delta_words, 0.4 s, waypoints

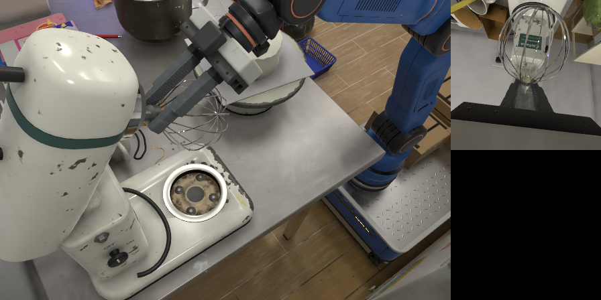R -94 454 342, -72 51 -47, 55 0 -83, 33. Camera 845, 3 85 53, 100 -4 0

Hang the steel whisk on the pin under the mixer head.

R up 1 tipaway 0 close 33
